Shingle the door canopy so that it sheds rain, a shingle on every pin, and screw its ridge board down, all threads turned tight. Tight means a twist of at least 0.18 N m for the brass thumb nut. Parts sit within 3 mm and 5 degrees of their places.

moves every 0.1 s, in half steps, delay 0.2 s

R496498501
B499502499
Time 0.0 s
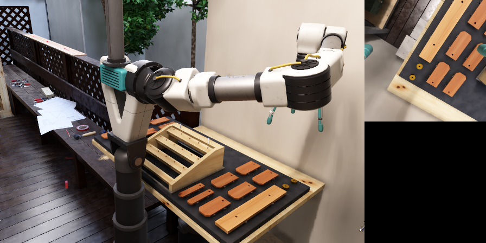C523 R604596496500600500433500574175t500404700i583548700m417548700e570540416

B497508495
B494516490
B491525484
B488533479
B485540474
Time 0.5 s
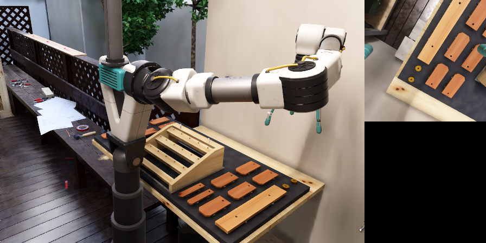C523 R601597494499600500434499575175t500404700i583548700m417548700e566540416

B483547470
B481553466
B479558462
B478561459
B477565457
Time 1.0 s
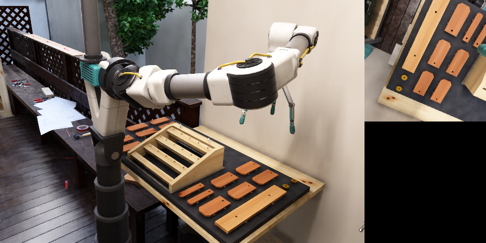C523 R577596492500600500442500582175t500404700i583548700m417548700e538539417

B476568455
B476570454
B476571454
B476570454
B476569455
